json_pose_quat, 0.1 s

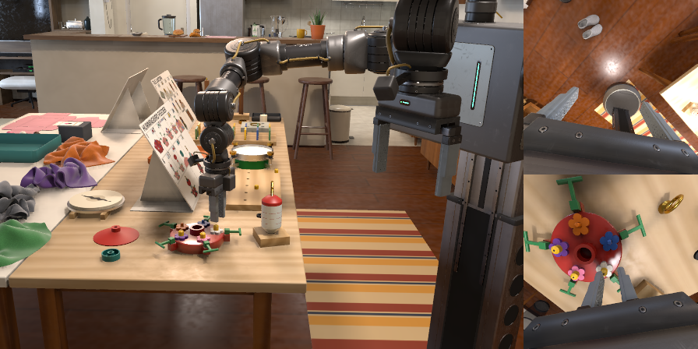R 529 -344 74, 0 0 -100, -83 -56 0, 25. L 544 296 369, 0 0 -100, 0 -100 0, 110. Base. Camera 1104 793 597, -50 -81 -31, -85 52 2
{"right": {"position": [0.529, -0.344, 0.074], "rotation": [0.002, 0.882, -0.471, 0.001], "gripper": 0.025}, "left": {"position": [0.544, 0.296, 0.369], "rotation": [0.001, 1.000, 0.000, -0.001], "gripper": 0.110}, "base": [0.000, 0.000, 0.000]}

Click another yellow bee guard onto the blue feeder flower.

{"right": {"position": [0.489, -0.379, 0.081], "rotation": [0.002, 0.888, -0.460, 0.001]}, "left": {"position": [0.544, 0.295, 0.369]}}
